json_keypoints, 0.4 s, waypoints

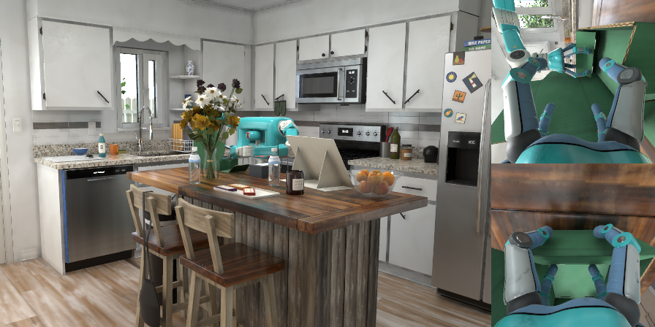R 471 -97 985, 0 -2 -100, -71 71 -1, 80, tips 0 -47 123, 47 0 123, 0 47 123, -47 0 123. L 455 98 1050, 1 -99 -12, -69 8 -72, 97, tips 0 56 123, 56 0 123, 0 -55 123, -56 0 123. Base. Camera 2312 2411 1340, -65 -75 -12, -75 66 0
{"right": {"points": [470.5, -95.3, 1104.9, 506.1, -132.8, 985.6, 435.6, -61.9, 984.2], "thumb": [0.0, -46.6, 123.1], "index": [47.0, 0.0, 123.1], "middle": [0.0, 46.8, 123.2], "ring": [-46.8, 0.0, 123.3]}, "left": {"points": [453.8, 217.0, 1064.5, 414.6, 102.4, 1008.0, 495.5, 93.2, 1092.7], "thumb": [0.0, 55.8, 123.1], "index": [55.6, 0.0, 123.3], "middle": [0.0, -55.1, 123.3], "ring": [-55.5, 0.0, 123.2]}, "base": [0.0, 0.0, 0.000]}

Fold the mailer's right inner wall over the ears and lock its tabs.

{"right": {"points": [470.7, -95.1, 1102.2, 506.2, -132.0, 982.8, 435.7, -61.5, 981.6], "thumb": [0.0, -45.9, 123.1], "index": [46.0, 0.0, 122.9], "middle": [0.0, 46.4, 123.3], "ring": [-47.3, 0.0, 123.4]}, "left": {"points": [453.0, 217.3, 1059.1, 412.1, 102.8, 1001.9, 496.1, 93.5, 1088.6], "thumb": [0.0, 59.1, 123.0], "index": [55.2, 0.0, 123.9], "middle": [0.0, -55.4, 123.2], "ring": [-58.9, 0.0, 122.1]}}
